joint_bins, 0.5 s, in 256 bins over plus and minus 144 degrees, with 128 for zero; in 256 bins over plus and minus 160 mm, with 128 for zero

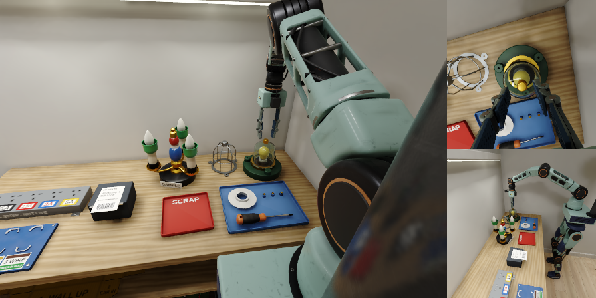R joints 0 60 -22 58 21 66 -21, 675 -114 189, 0 0 -100, 2 -100 0, 47. Torso joints 454. Base. Camera -87 187 580, 85 -13 -51, -14 -99 2

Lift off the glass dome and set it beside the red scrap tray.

128 129 128 128 128 126 128 86 128 128 128 128
